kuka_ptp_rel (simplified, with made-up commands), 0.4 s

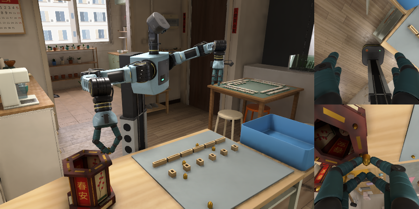R joints 93 129 -85 87 -94 75 96, 185 -752 220, 26 -27 -93, 74 67 1, 13, tips 19 -15 131, 19 14 131, -19 6 128, -19 -8 128. L joints 108 41 -90 107 -73 98 -23, 430 129 291, 0 0 -100, 0 -100 0, 112, tips 19 66 131, 19 -66 131, -19 -66 131, -19 66 131. Torso joints 755. Base. Camera 606 -1351 620, -35 88 -32, 93 37 -1

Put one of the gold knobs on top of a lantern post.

R: PTP_REL {A1 -3.80, A2 -9.93, A3 5.45, A4 -29.03, A5 -1.67, A6 0.45, A7 -4.05}
R: GRIP(0.0)
L: PTP_REL {A1 0.02, A2 0.06, A3 0.02, A4 0.00, A5 0.03, A6 0.03, A7 -0.04}
